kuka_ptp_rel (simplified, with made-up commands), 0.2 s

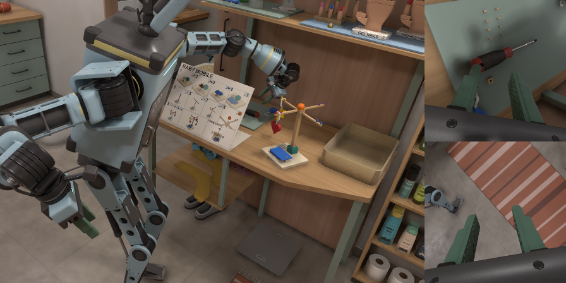R joints 118 141 -83 111 111 -94 121, 116 -609 286, 39 25 -89, 55 -83 0, 42. L joints 107 42 -125 47 -78 99 40, 471 536 137, -53 22 -82, -49 71 51, 36. Torso joints 485. Base. Camera 436 -1163 900, -10 84 -53, 98 17 8

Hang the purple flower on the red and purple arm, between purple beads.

L: PTP_REL {A1 -2.33, A2 7.46, A3 1.94, A4 5.21, A5 2.65, A6 -1.96, A7 -9.37}
